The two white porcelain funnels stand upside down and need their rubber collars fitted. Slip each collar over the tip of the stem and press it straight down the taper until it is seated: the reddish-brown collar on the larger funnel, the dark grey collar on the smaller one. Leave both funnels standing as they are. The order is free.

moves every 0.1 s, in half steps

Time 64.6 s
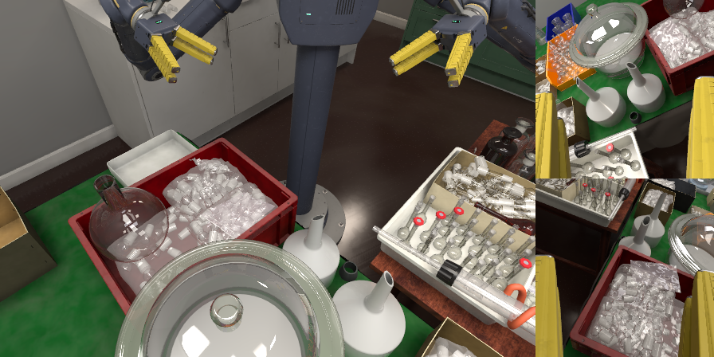C547 R456601433576542450451487414110e399643516 L577591410431544442450529582110e689608469

hold
R492506499
R479516495502502502494
R458534491504506501500
R438550486506510501490
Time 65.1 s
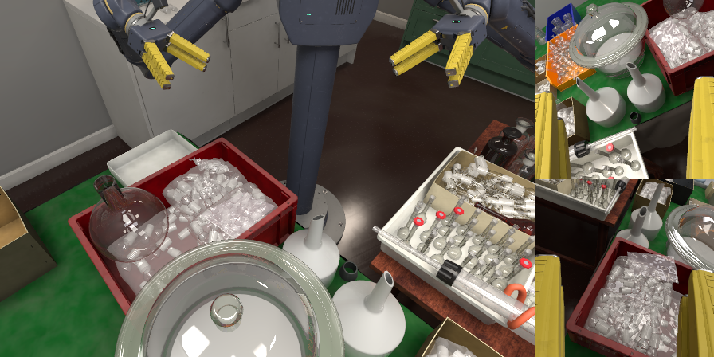C547 R450606431574543449448489415102e399643519 L577591410431544442450529582110e689608469

R423562484506512503500
R417566481509512505494
R413568481509512505500e498494533
R411570482509512505495e499496526
R413570481509514505500
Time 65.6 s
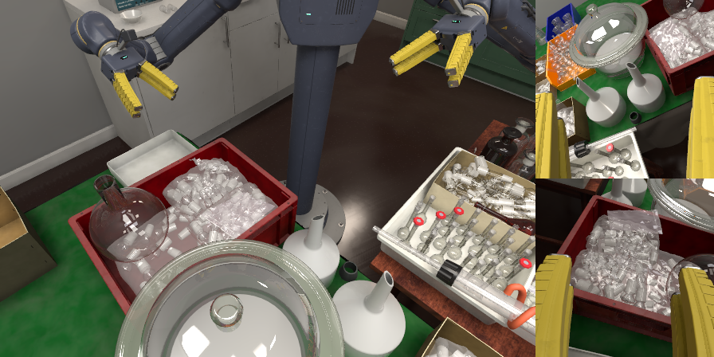C547 R427625426567549445440493420091e399642529 L577591410431544442450529582110e689608469

R415568481509514505494
R413568481509512505500
R413570479509512505495
R413570479509514505500e494492497
R413570481509514505494e495494491
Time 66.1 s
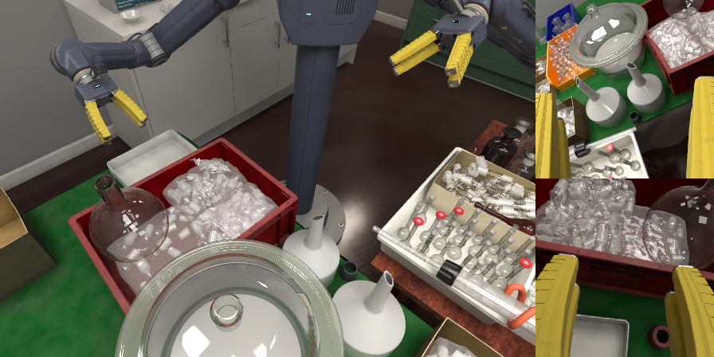C547 R403643421560555442432497427080e397639531 L577591410431544442450529582110e689608469

R413568481509514505500e490490487
R413568481509514507495e487488481
R416572479507512507500
R424578478507512505496
R436586474507512505500
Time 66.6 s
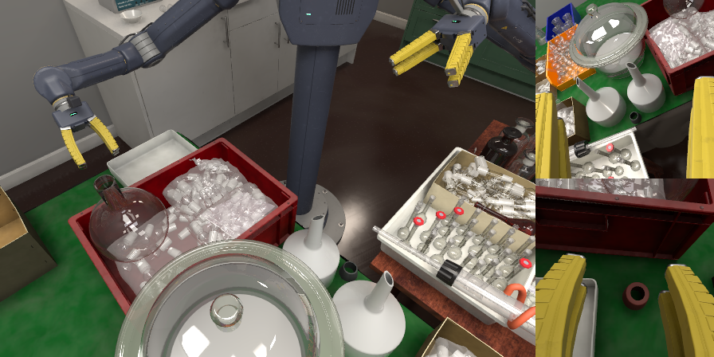C547 R383661416552561440425499434070e394636526 L577591410431544442450529582110e689608469

R452594472506510503500e508514457
R474598471504506503500e518524455
R494598473503504504500e525530458
R505582477
R508556483
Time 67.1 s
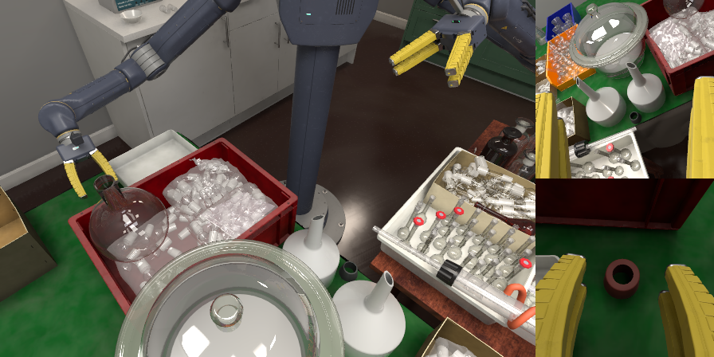C547 R377687409548564440422500437070e398642515 L577591410431544442450529582110e689608469

R507530489
R503512496
hold
hold
R500500498
R503510494
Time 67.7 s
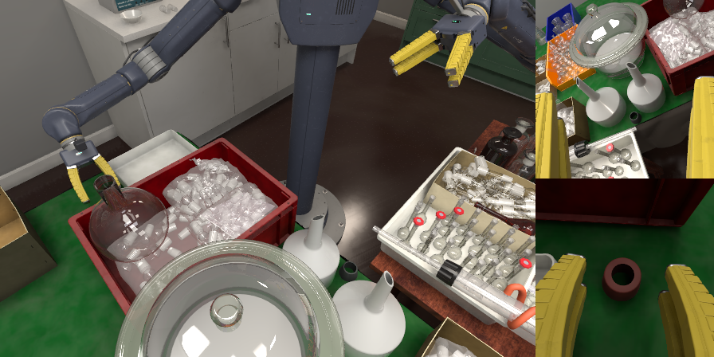C547 R378690408548564440422500438070e400643513 L577591410431544442450529582110e689608469

R509520489
R514532484
R515538480
R515540480
R514536482
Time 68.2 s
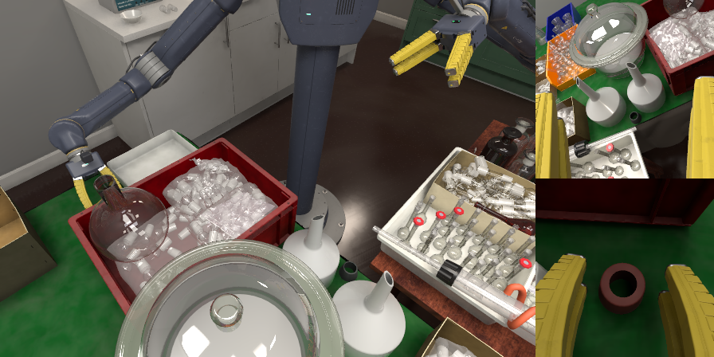C547 R381698404548564440422500437070e403646508 L577591410431544442450529582110e689608469

R512532484
R510524487
R507514493
hold
hold
R498500500500500500471
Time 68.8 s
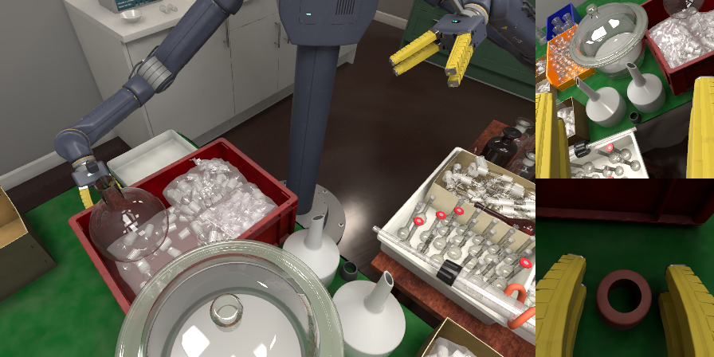C547 R383703401548564440422500438070e405648505 L577591410431544442450529582110e689608469

hold
hold
hold
hold
hold
hold
